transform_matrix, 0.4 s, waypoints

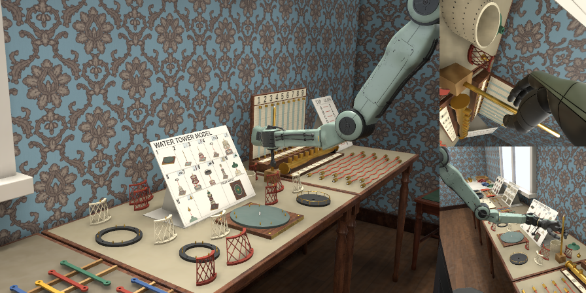R 789 -93 944, 29 -94 -17, 96 29 1, 32, tips 20 30 149, 30 81 150, 8 81 150, -13 48 80. Base. Camera -621 1232 1348, 78 -58 -22, -59 -80 1
matrix: -0.046 0.956 0.289 0.789 0.169 0.293 -0.941 -0.093 -0.985 0.006 -0.175 0.944; gripper: 0.032; thumb: 0.020 0.030 0.149; index: 0.030 0.081 0.150; middle: 0.008 0.081 0.150; ring: -0.013 0.048 0.080
base: 0.000 0.000 0.000

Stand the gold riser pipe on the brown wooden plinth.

matrix: -0.046 0.956 0.289 0.789 0.169 0.293 -0.941 -0.093 -0.985 0.005 -0.175 0.944; gripper: 0.017; thumb: 0.020 0.039 0.149; index: 0.030 0.075 0.150; middle: 0.008 0.073 0.150; ring: -0.013 0.048 0.081
